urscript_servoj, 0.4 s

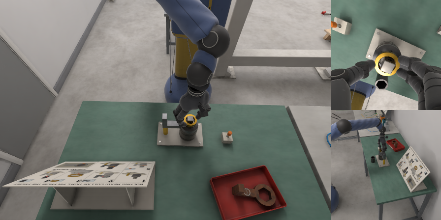R joints 120 9 -132 70 -65 41 -143, 948 -66 1007, 0 1 -100, 37 -93 -1, 48, tips 0 -35 176, 15 36 178, -15 35 177. Torso joints 594. Base. Camera 1331 -135 1634, -56 -6 -83, -7 100 -2
servoj([2.0977, 0.1485, -2.3089, 1.2156, -1.1267, 0.7087, -2.4873])
rq_move(175)
set_thumb([0.000, -0.035, 0.176])
set_index([0.015, 0.036, 0.178])
set_middle([-0.015, 0.035, 0.177])
set_torso([0.594])
set_base([0.000, 0.000, 0.0000])

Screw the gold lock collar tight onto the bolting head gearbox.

servoj([2.0436, 0.1700, -2.2033, 1.1870, -1.2426, 0.6179, -2.0877])
rq_move(199)
set_thumb([0.000, -0.008, 0.167])
set_index([0.015, 0.015, 0.172])
set_middle([-0.015, 0.015, 0.172])
set_torso([0.595])
set_base([0.000, 0.000, -0.0001])
